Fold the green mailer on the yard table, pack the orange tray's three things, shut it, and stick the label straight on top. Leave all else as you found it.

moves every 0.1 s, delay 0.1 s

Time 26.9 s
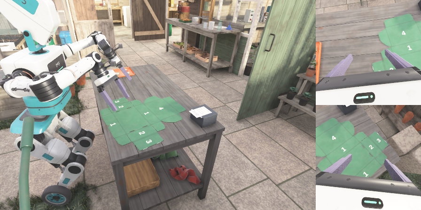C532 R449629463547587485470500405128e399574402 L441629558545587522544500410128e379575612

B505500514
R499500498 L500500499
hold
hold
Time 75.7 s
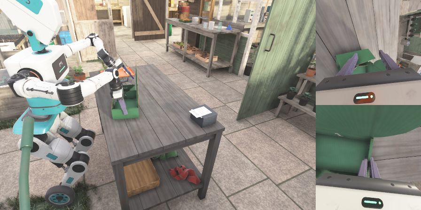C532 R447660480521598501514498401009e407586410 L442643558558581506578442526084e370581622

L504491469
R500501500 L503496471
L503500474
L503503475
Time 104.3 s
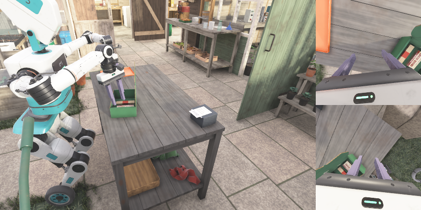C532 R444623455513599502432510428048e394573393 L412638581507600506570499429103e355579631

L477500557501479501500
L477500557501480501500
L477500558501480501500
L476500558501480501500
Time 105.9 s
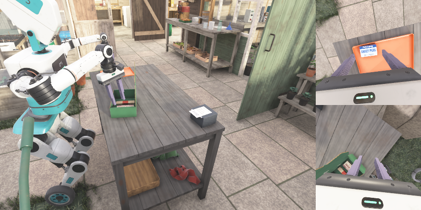C532 R444623455513599502432510428048e394573393 L376652672497600507595500531107e309595638

L501499499501500500500
hold
L500500500
L500503500
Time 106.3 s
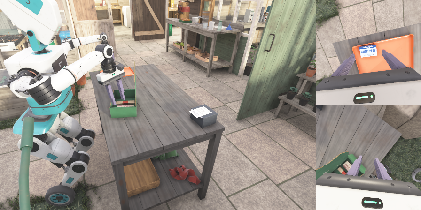C532 R444623455513599502432510428048e394574393 L376651672497600508595500531107e309595638

L500513500500501500500
L501524500
L501529500500501500500
L500529500
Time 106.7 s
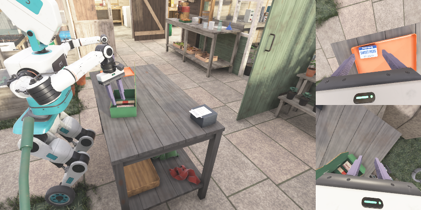C532 R444623455513599502432510428048e394574393 L376659672497600508595500530107e309595638

L500525499
L500519500
L500510500
L500503500
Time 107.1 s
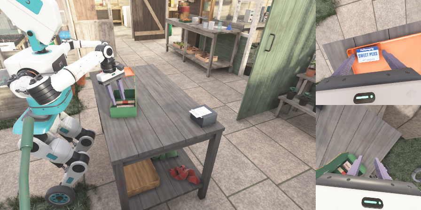C532 R444623455513599502432510428048e394574393 L376668672497600508595500530107e309595638

hold
L500500500500500500496
hold
hold
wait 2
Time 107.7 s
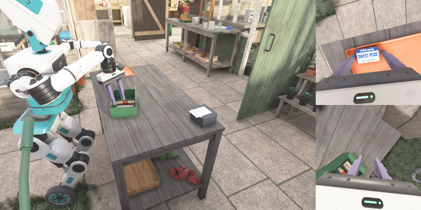C532 R444623455513599502432510428048e394574393 L376669671497600508595500530103e309595638

L500500500500500500496
hold
L500500500500500500496
hold
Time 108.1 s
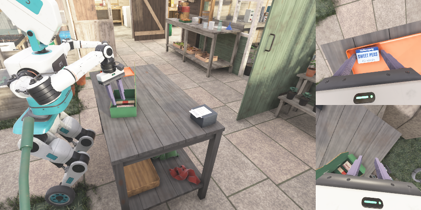C532 R444623455513599502432510428048e394574393 L376669671497600508595500530099e309595638

L500500500500500500496
hold
L500500500500500500496
hold
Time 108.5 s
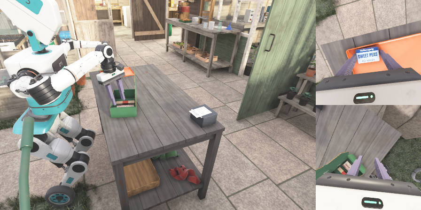C532 R444623455513599502432510428048e394574393 L376669671497600508595500530091e309595638

L500500500500500500496
hold
L500500500500500500496
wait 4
L500482500
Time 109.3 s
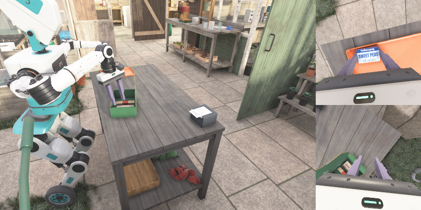C532 R444623455513599502432510428048e394574393 L376669671497600508595500530084e309595638

L500463498500501500500
L504452489500503500500
L508453478500507500500
L514466463500512501500
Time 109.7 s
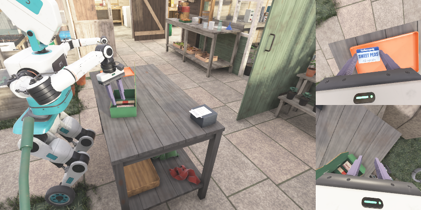C532 R444623455513599502432510428048e394574393 L377655670498600508596499528084e308595638

L518480449499515501500
L520488443499517501500
L521490443499518500500
L521492442499518500500
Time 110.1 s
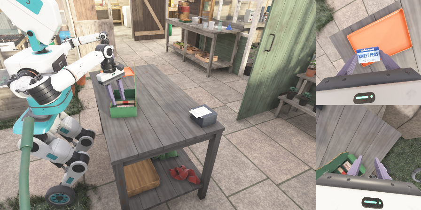C532 R444623455513599501432510428048e394574393 L384644649499600509600500507084e311593638

L521493441499518500500
L521495441499518500500
Re500500500 L521497442499518500500e532487500
L521499442499518500500
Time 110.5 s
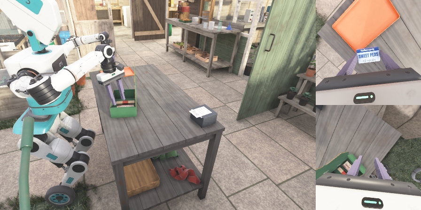C532 R444623455513599501432510428048e394574393 L394641621502600509597500476084e325589639

L522499442499518500500
L521501441499518500500
L521500441499518500500e546484488
L521500441499518500500
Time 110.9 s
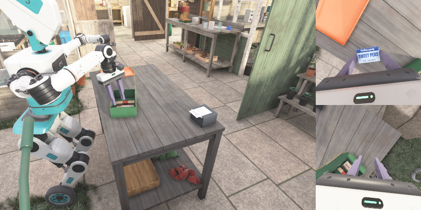C532 R444623455513599501432510428048e394573393 L402641598504600509588501453084e340584637

L522500442499518499500
L522500442499518500500
L522500442499518500500e547488470
L522501442499518499500
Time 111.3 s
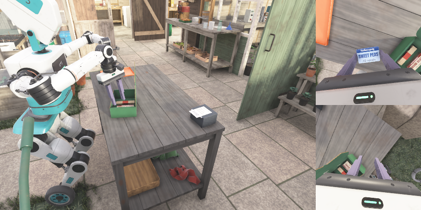C532 R444623455513599501432510428048e394574393 L411641572505600507572501431084e362578627

L522501443499518499500
L523503443499518500500
L524505443499517500500
L525506444499517499500e532501455
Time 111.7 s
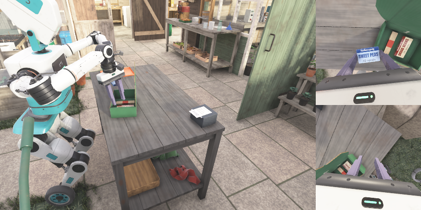C532 R444623455513599501432510428048e394574393 L421642543506600505548501412084e385576605

L526508445499517499500e528502453
L527508446499517499500e524503451
L526508447499517499500
L522507455500515498500
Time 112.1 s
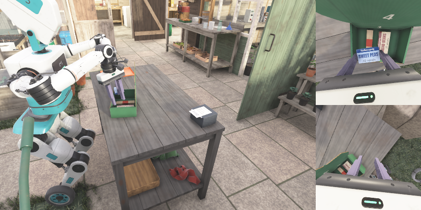C532 R444623455513599501432510428048e394574393 L430645522507600503526501404084e394576588

L518505465500511498500
L511503481499506499500
hold
hold
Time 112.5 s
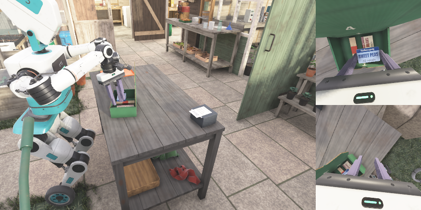C532 R444623455513599501432510428048e394574393 L437647506508600501509501400084e398579572

hold
hold
hold
L505513501
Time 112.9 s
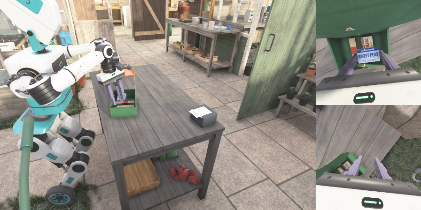C532 R444623455513599502432510428048e394574393 L438647506509600501509500400084e398579573

L509526501
L507533501
L504533500
L501526500
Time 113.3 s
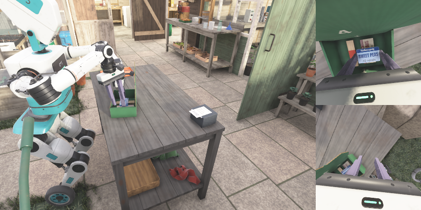C532 R444623455513599502432510428048e394574393 L440658506508600501509500400084e399584572

L500517500500500500510
L500507500500500500508
L500502500
hold
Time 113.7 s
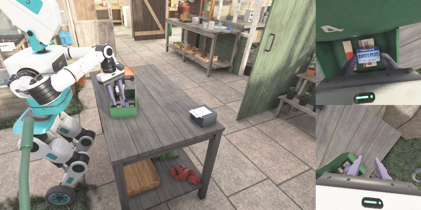C532 R444623455513599502432510428048e394574393 L440665506508600501509500400093e400588571

hold
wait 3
R500498503500503500500 L498482500
R501496507501506500500 L496463501500499500486
R501494510501508499500 L495450505499497499500
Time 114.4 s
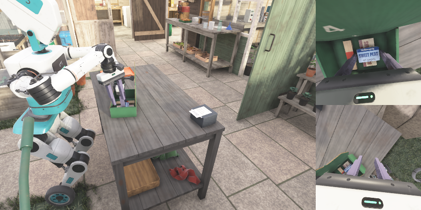C532 R444623455513599501430510429048e394573393 L440662506508600501509500400092e400587572

R501493511501510499500 L493448512499493499474
R501492513502511500500 L491456525498484498500
R501492514502512500500 L490466536497477497490
R501492515502513500500 L489472541497474496500
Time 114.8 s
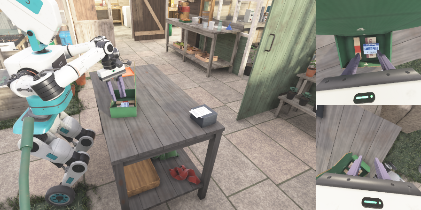C532 R444620460514599502421512440048e397571397 L437641512511599500522498403066e396576579

R501491515502513500500 L489475542497473496500
R502491515502513500500 L490476542497473496500e477485537
R502492515502513500500 L491476541496474497500
R501492515502513500500e503490512 L495477536496474498500
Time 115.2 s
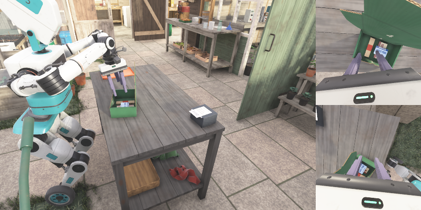C532 R445616467514599501411514457048e399568403 L433629531518598500559490420056e388569597

R502491515502513499500 L500478530496473499500
R504492514502512499500 L506480524496473501500
R506493514502512500500 L510482519496473502500
R514495512502510500500 L512483516496473502500
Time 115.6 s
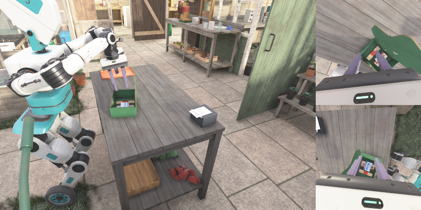C532 R446612473515599501404515476048e401564408 L433619544519598501585484451056e380566606

R521498510501508499500 L515483515496474501494
R524500507501505499500 L525487513496475501500
R524501505501503499500 L534491511496477500500
R521502503 L538497507497483499500
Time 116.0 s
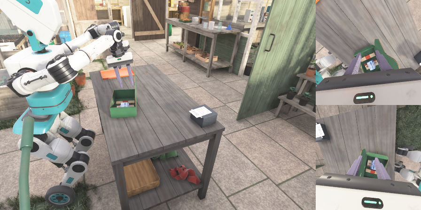C532 R454611478516599501402516489048e404564416 L440612551516599502598484490056e381563604

R516501503500501499500 L536501504498489498500
R509500501 L522502502500494498500
R503500500
R500500500
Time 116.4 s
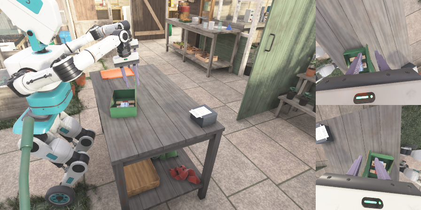C532 R461611479516599501402516491048e406564420 L454611553516599502598484510050e386564597

L500500500
hold
hold
hold
R498512500500500502500 L498512500499500502500e500502502
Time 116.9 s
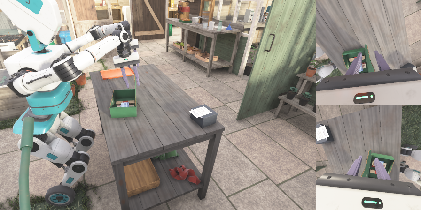C532 R461611479517599501402517491048e406564420 L454611553517599502598483509050e386564597

R496524500500500504500 L496524500499500504500
R495529500499500505500 L496529500499500505500
R495526500499500505460 L495526500500500505460
R496515501500500503460 L496516500500500503460
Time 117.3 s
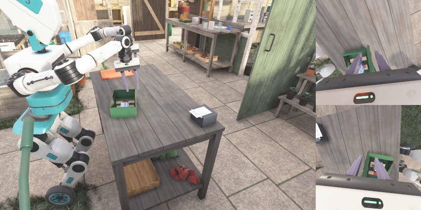C532 R460620479512599501401512491048e407568420 L453620553512599501599488509050e387567598

R499505500500500501460 L499505500500500501460
R500500500500500500460
R500500500500500500478 L500499500500500500464
hold
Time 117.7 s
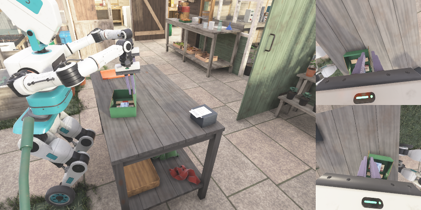C532 R459624479509600501401509491007e408570420 L452624553509600501599491510014e387569598

hold
hold
R499500500501501500500 L500500499500499499500
R497500501501508499500 L498500499499492499500
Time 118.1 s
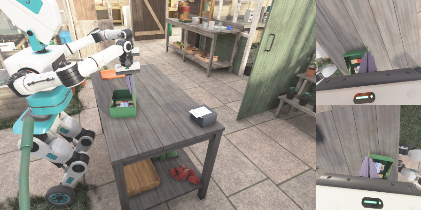C532 R459624479509600501401509491002e408570420 L452624553509600501599491510002e387569598

R495500501502516499500 L495501498498484499500
R493500502503521500500 L493501497498479499500
R492500502503523500500 L493501497497477499500
R492501503503523500500e497495496 L493501496497477499500
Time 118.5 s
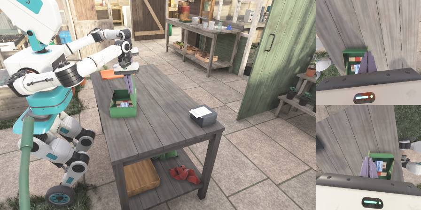C532 R457624479510599501402510516002e407569418 L450624553510599501593490534002e386568600

R491501503503523499500 L492501495497477499500
R491501504503523499500 L492501494497477498500
R492501504504523499500 L492501494497477498500
R492501505504523498500 L493501493497477498500
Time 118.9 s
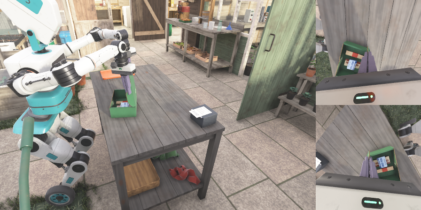C532 R453624480512599501414510549002e406568416 L446625551512599501576490564002e384567602

R492501505504523498500 L494501493497477498500
R493501506504523499500 L494501493496477498500e496494501
R493502507504523499500 L494501493496477498500
R493502506504523498500 L495501492496477497500
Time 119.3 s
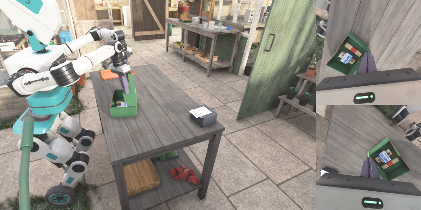C532 R450625482515599501433509574002e405567415 L444625549515599501552491585002e383566602

R493501506505523498500 L496501492496477497500
R494501507505523498500e498494500 L496501492496477497500
R495502507505522498500 L496502492496478497500
R495502507505522498500 L497502492496478497500
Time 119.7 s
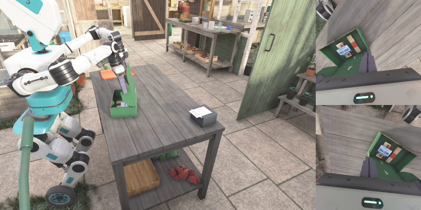C532 R447626485519598502467505594002e404565415 L442626545519598502515495599002e382564603

R494503507505521497500 L496503493496479495500
R489508504505515489500 L490507495498485488500
R483513500505508481500 L484512496500492480500
R480518498504503476500 L481517498502497475500
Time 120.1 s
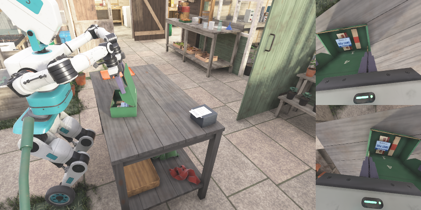C532 R444628487533594503493500600002e402563411 L438628542533594503489500599002e378562607

R481521497503501475500 L481521499503499474500
R484521498503500477500 L483520499502499477500
R487517499503500482500 L488516499501499482500
R493510499502501490500e505502509 L494509499501499490500
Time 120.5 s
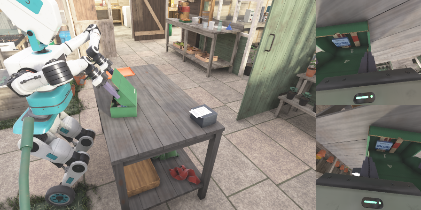C532 R437635486563578506493498600002e402565410 L431636542563578506489502599002e377564609

Re501499504
hold
R500500500
L501500500500500500520
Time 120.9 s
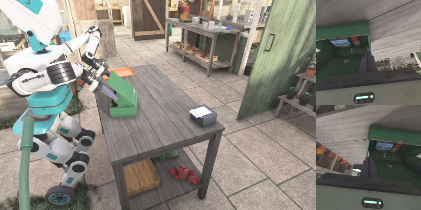C532 R435638486569572506493498600002e403565412 L430638541569572506489502599002e379565608

hold
L499498501500501501537e497496502
L489488501500501505500e490488505
L480479504501502509540e481483510
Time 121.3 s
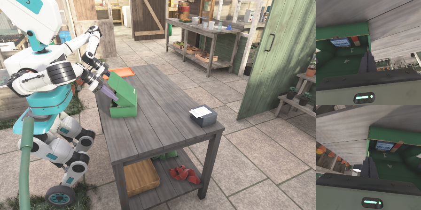C532 R435638486569572506493498600002e403565412 L429637542568573506490502599007e377563609

L483484515504508515537
R500501500500500500500 L492494528507515519534
L497498530508519520500
L497498525509521518519
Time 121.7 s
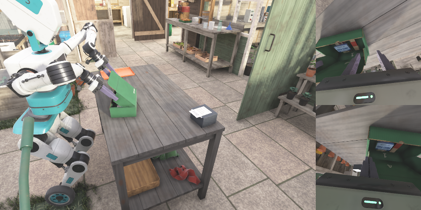C532 R435638486569572506493498600002e403565413 L423631550550586503506493600074e365563620

L498498516509524514500
L498498509507526512519
L498499505507526511500
L499499504507527510515
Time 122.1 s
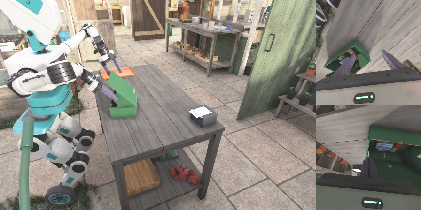C532 R435638486569572506493498600002e403565413 L422630556533594499538487591112e363564622

L499498504507527509500e506498495
L498498504506527509500e508497493
L499499501506527509500
L500500495506527509500
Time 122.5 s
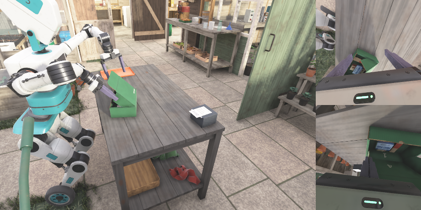C532 R435638486569572506493498600002e403565413 L422630558516599499577488563127e367564619

L501501484504527508500
L502502472502528507500
L503503462501526506500
L504503454501522505500e530497463
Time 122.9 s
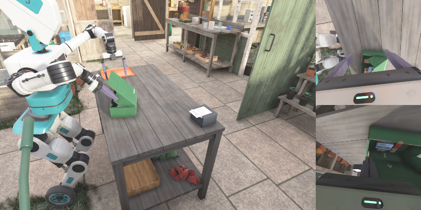C532 R435638486569572506493498600002e403565413 L422630551505600500595495530127e374564612

L505502445500514503500e529494456
L506502440500505501500
L505504445
L504507456
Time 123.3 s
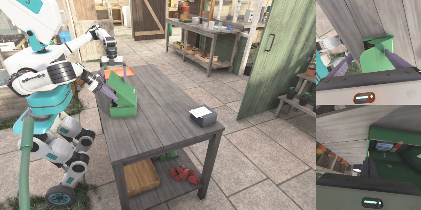C532 R435638486569572506493498600002e403565413 L424631528499600500600501508127e387563593

L503506476
L501502492
hold
hold
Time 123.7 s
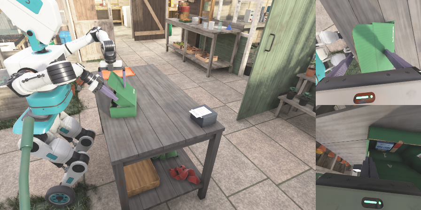C532 R435638486569572506493498600002e403565413 L424633516500600501600500508127e392563583

R500500500500501500520
R497498500500501501512
R488489498500501505500
R482480493499500509500
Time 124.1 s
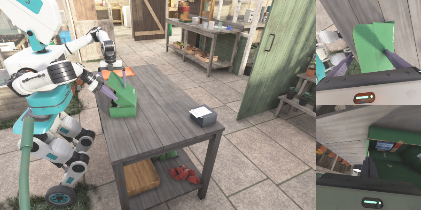C532 R434638486569572505494498600002e403565413 L424633516500600500600500508127e391563583

R491484478498499517495
R507494466498498524500
R522505468503496526500
R534512478510495524500
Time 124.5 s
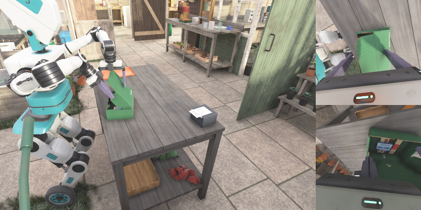C532 R431631478550587505493499600002e395563400 L424633516500600500600500508127e391563583

R544518489516496522500
R550522498519496520500
R549524501520496518500
R547524502519497518500
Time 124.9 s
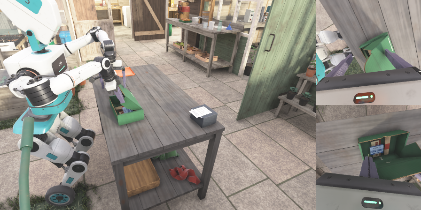C532 R448634473521593529488473595002e393576391 L424633516500600500600500508127e391563583

R541526511518497517500 L501501500
R534532525517498518500
R519536541513499515500
R501534555508499510500
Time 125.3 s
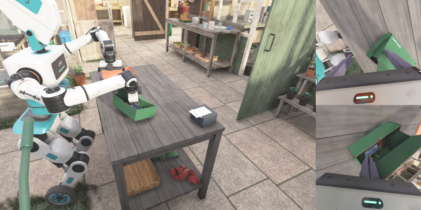C532 R468641480501580560490440579003e404591403 L424633516500600500600500509127e391563583

R491536561505500508500e516517534
R490532564505500506500
R487522554504500504500
R483514540504500502500
